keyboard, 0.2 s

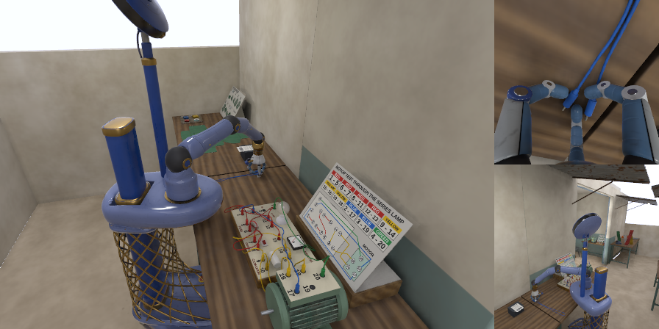R 72 910 1529, 0 100 -1, -17 1 99, 28, tips 0 -22 133, 19 11 132, -19 11 132. Base. Camera 909, 0 48 88, 100 -1 0

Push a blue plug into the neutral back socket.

> a1 f1 w1
